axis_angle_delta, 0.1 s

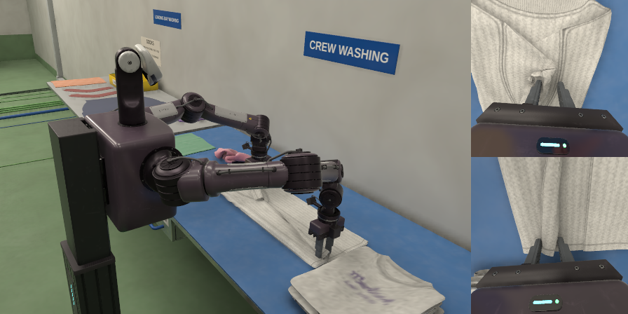R 545 -309 846, -1 0 -100, 100 -1 -1, 32. L 651 188 852, -1 0 -100, 100 -1 -1, 32. Base. Camera -306 -1031 1629, 52 76 -39, 83 -56 2

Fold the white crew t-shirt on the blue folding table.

right position: 1.7 -0.1 0.7; rotation: 0.14 -0.99 0.06 0.6
left position: 2.5 -0.1 0.5; rotation: 0.10 -0.99 -0.05 0.6
base: 0.0 0.0 0.0
